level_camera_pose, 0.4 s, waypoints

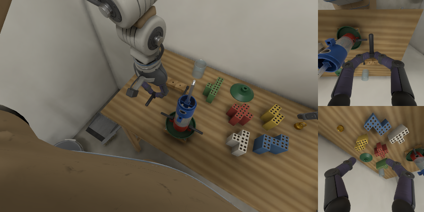R 432 361 189, -11 94 32, -95 0 -30, 74, tips 0 -45 146, 0 45 146. L -15 395 275, 7 99 12, -87 0 49, 6, tips 0 14 146, 0 -9 146. Base. Head 23 60. Camera 592, 0 87 50, 100 0 0
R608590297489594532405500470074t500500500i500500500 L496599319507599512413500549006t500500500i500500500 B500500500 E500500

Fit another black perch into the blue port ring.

R608590297489594533405500470074t500499500 L514594301506599510413500549000t500490496i500516493
